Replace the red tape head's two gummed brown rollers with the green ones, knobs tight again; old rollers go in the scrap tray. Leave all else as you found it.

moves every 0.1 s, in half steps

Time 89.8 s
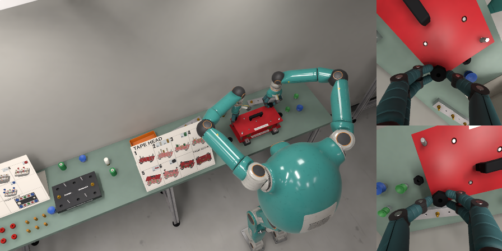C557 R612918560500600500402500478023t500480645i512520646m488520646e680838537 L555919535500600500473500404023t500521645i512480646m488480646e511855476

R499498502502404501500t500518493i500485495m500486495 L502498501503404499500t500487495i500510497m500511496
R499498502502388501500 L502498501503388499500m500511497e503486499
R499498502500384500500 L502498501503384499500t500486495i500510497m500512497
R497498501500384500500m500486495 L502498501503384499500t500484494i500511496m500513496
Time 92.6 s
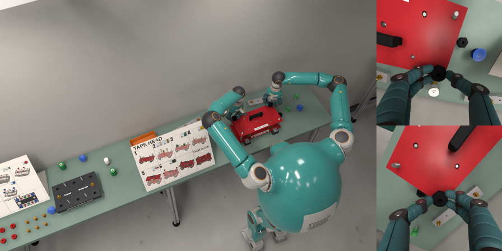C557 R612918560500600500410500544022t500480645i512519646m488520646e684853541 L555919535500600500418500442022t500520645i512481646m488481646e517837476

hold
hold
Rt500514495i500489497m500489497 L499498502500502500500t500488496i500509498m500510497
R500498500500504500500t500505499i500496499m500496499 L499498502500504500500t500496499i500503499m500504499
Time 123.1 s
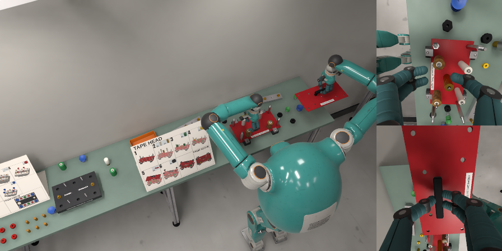C557 R684898568500600500538500408009t500486645i512512646m488512645e733841511 L576915519500600500461500592051t500535640i512466640m488467641e516841477

Lt500544510i500457510m500457510
Li500471503m500471503
Lt500518498i500483498m500483498
Li500493499
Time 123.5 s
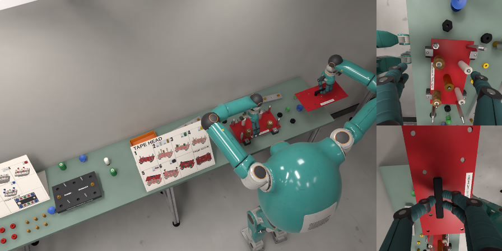C557 R684898568500600500538500408009t500486645i512512646m488512645e733841511 L576915519500600500461500592126t500574646i512429647m488428647e516841477

hold
Lt500497500i500504500m500503500
L500502500t500487500i500512500m500512500
L500504500i500512500m500512500
L498506499t500490500i500511500m500511500
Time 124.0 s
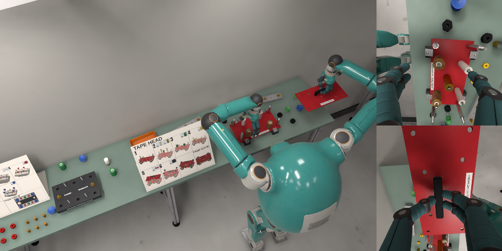C557 R684898568500600500538500408009t500486645i512512646m488512645e733841511 L576915519500600500461500592110t500564646i512437647m488437647e516841477

L499506497t500493500i500511500m500511500
L501506498t500495500i500511500m500511500
L500506500t500495500i500511500m500511500
L500508500t500494500i500511500m500511500
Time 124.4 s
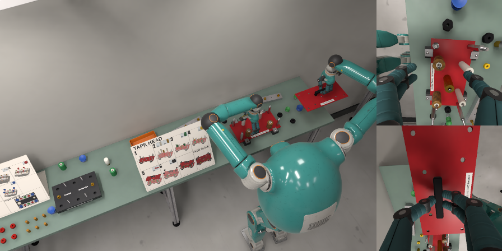C557 R684898568500600500538500408009t500486645i512512646m488512645e733841511 L576917519500600500461500592090t500557646i512450647m488449647e516842477

Rt500538474m500467479 Lt500492500i500512500m500511500
L499504497t500492500i500510500m500511500
Lt500491500i500505500m500505500
Lt500491500i500503500m500504500
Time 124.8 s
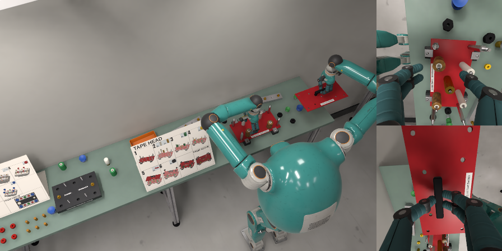C557 R684898568500600500538500408009t500486645i512512646m488512645e733841511 L576918519500600500461500592069t500548646i512461647m488461647e516843478

L500500500t500491500i500502500
Lt500502500i500502500m500502500
Lt500498499i500505499m500505499
L500502500t500495500i500504500m500504500
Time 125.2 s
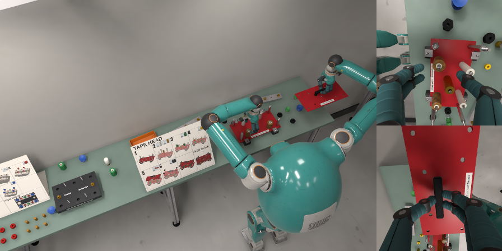C557 R684898568500600500538500408009t500486645i512512646m488512645e733841511 L576918519500600500461500592063t500543646i512463647m488463647e516843478

L500516500t500496500i500505500m500505500
L500536500t500495500i500505500m500505500
L500546500t500495500i500505500m500505500
L500544500i500505500m500505500
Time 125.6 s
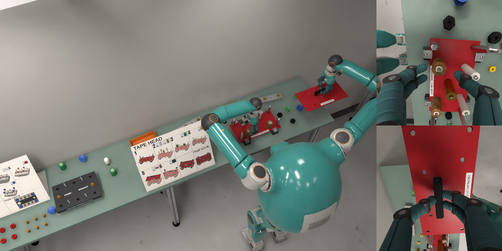C557 R684898568500600500538500408009t500486645i512512646m488512645e733841511 L576924519500600499461501592050t500537646i512469647m488469647e516846479

L498536499t500495500i500505500m500505500
L498528499t500494500i500505500m500505500
L501516498t500494500i500505500m500505500
Lt500494500i500505500m500505500
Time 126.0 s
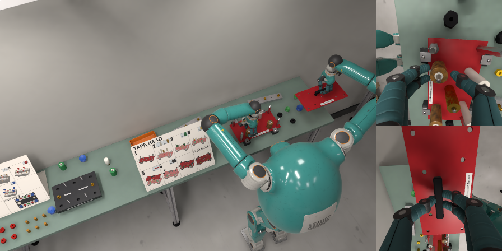C557 R684898568500600500538500408009t500486645i512512646m488512645e733841511 L576930519500600500461500592038t500530646i512475647m488475647e516850480

L500500500t500494500i500505500m500505500
Lt500494500i500505500m500505500
Lt500494500i500505500m500505500
Lt500499500i500500499m500502500
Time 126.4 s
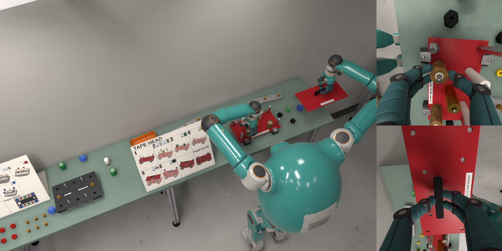C557 R684898568500600500538500408009t500486645i512512646m488512645e733841511 L576930519500600500461500592028t500525646i512479647m488480647e516850480

Lt500494498i500504499m500504499
Lt500487495i500509497m500509497
Li500510497
Lm500509497
Li500510497m500509497
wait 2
L500496500
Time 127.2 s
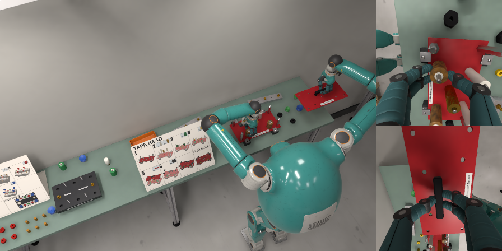C557 R684898568500600500538500408009t500486645i512512646m488512645e733841511 L576930519500600500461500592025t500523645i512479646m488480647e516850480

L500474500
L500446500e500464489
L501432498
L501430498
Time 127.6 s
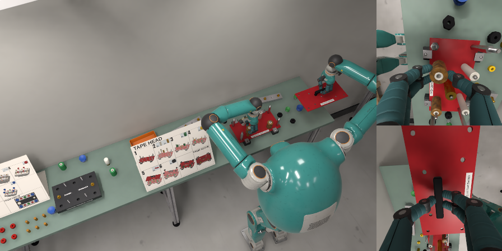C557 R684897568500600500538500408009t500486645i512512646m488512645e733840511 L576921519500600500461500592025t500523645i512479646m488481647e516844478

L498428499500500500500t500487496i500512497m500510497
L493422501t500486495i500513496m500512496
L469416511500502500500t500484494i500514495m500513495
L442416522
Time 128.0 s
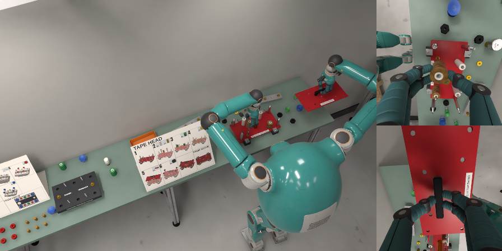C557 R684898568500600500538500408009t500486645i512512646m488512645e733841511 L575907519500600500462500592025t500523645i512480647m488481646e515836474

L413440534500502500500m500512496
L391472544500502500500
Rm500467480 L379492548498504499500
L379496548
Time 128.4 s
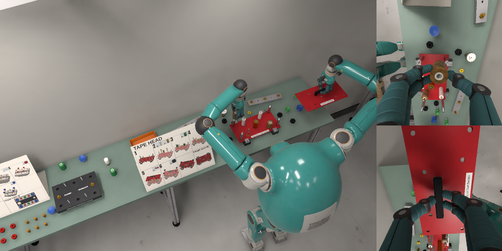C557 R684898568500600500538500408009t500486645i512512646m488512645e733841511 L555896528501600500463500593025t500523645i512480646m488481646e509837468

L388498543499502502500
L400500539501502503500
L417500533
L438500525
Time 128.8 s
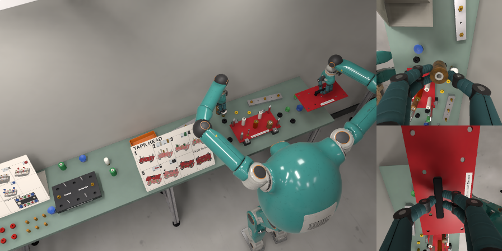C557 R684897568500600500538500408009t500486645i512512646m488512646e733841511 L532896537500600500465500594025t500523645i512480646m488481646e506840467

L466500514
hold
L498498499
hold
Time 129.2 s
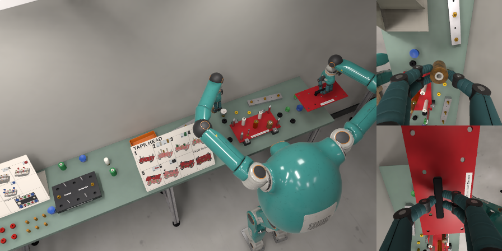C557 R684898568500600500538500408009t500486645i512512646m488512646e733841511 L525896540500600500465500594025t500523645i512480646m488481646e506841467

hold
hold
hold
B500503500
B501506500
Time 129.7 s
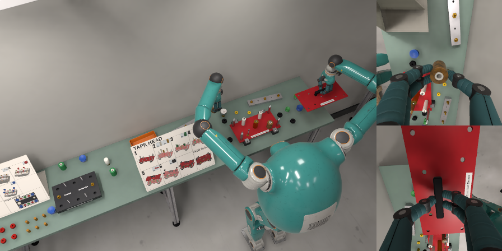C557 R684898568500600500538500408009t500486645i512512646m488512646e732841511 L525896539500600500465500594025t500523645i512480646m488481646e506841467

B501510500
B501513500
B501517500
B502520500
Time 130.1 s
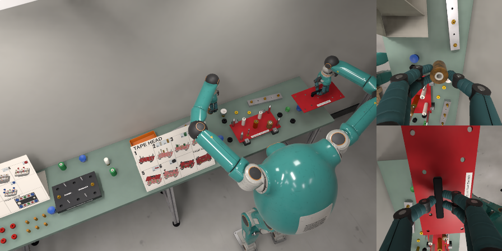C557 R678898566500600500538500408009t500486645i512512646m488512646e727841510 L519896538500600500465500594025t500523645i512480646m488481646e501841465

B502523500
B503525500
B503528500
L500500500 B503530500
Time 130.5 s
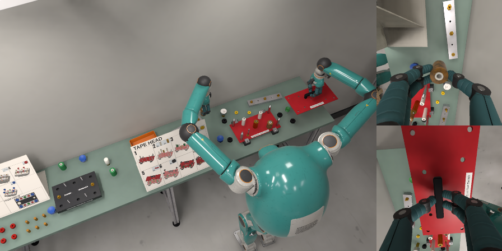C557 R667898563500600500538500408009t500486645i512512646m488512646e717841506 L508896534500600500465500594025t500523645i512480646m488481646e490841462

B503532500
B503534500
B503536500
B504538501
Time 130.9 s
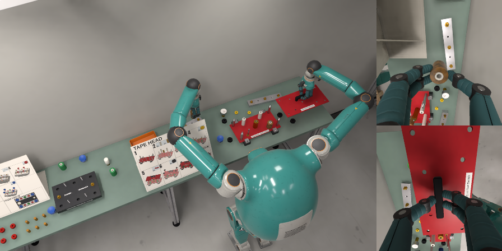C557 R652898558500600500538500408009t500486645i512512646m488512646e703841502 L494896530500600500465500594025t500523645i512480646m488481646e477841458

B504538501
B504539500
B504539500
L501498498500502500500 B504539500
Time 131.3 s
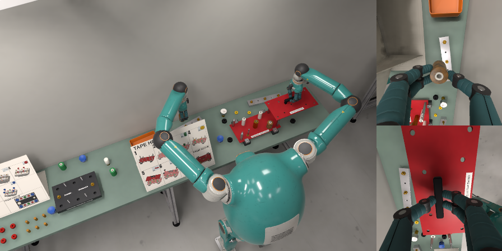C557 R636898553500600500538500408009t500486645i512512646m488512646e686841498 L477896525500600500465500594025t500523645i512480646m488481646e460841453

B503539500
B503539500
B504538500
Ri500466478m500468481 B504537500
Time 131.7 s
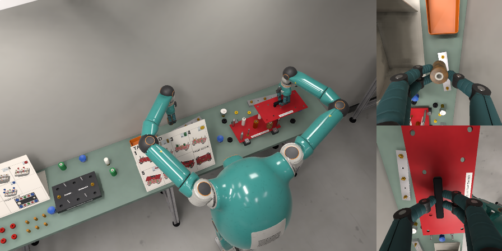C557 R620897548500600500538500408009t500486645i512512646m488512646e670841493 L461896520500600500466500594025t500523645i512480646m488481646e444841448

B503535500
B503533500
B503531500
B503529500
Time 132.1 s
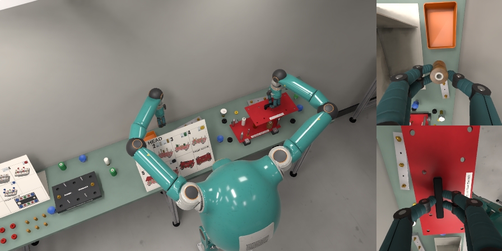C557 R606897544500600500538500408009t500486645i512512646m488512646e656841488 L447896516500600500466500594025t500523645i512480646m488481646e430841444

B503527500
B502524500
B502521501
B502518501
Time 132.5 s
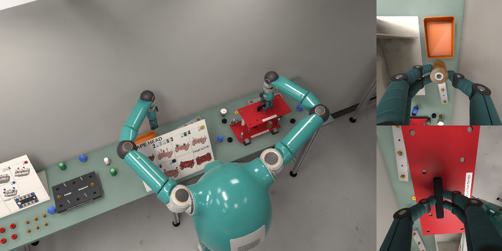C557 R596897541500600500538500408009t500486645i512512646m488512646e646841485 L438896513500600500466500594025t500523645i512480646m488481646e420841441

B501515500
B501511499
B501508500
B501505500
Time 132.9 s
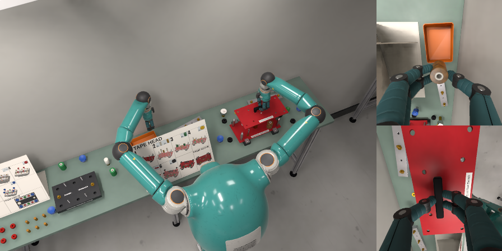C557 R592897540500600500538500408009t500486645i512512646m488512646e641841484 L434896512500600500466500594025t500523645i512480646m488481646e415841439

hold
L500500500
hold
hold
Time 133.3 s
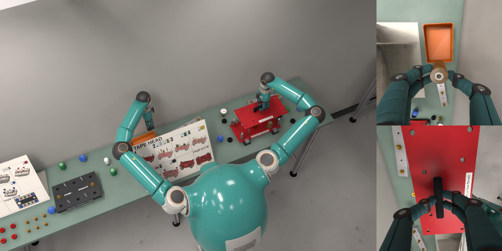C557 R592898540500600500538500408009t500486645i512512646m488512646e641841484 L433896512500600500466500594025t500523645i512480646m488481646e414841439

hold
L474502489
L448506479
L430522469
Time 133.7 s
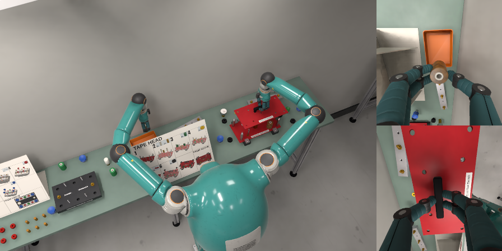C557 R592898540500600500538500408009t500486645i512512646m488512646e641841484 L428897510500600500466500594025t500523645i512480646m488481646e412841437

L427544468
L444568477
L469580487
L487572495
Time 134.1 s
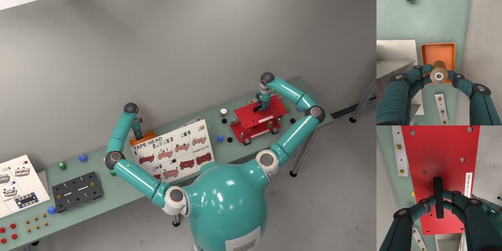C557 R592898540500600500538500408009t500486645i512512646m488512646e641841484 L416910505500600500466500594025t500523645i512480646m488481646e406848431

L496554498500500500500
L500530500
hold
hold
hold
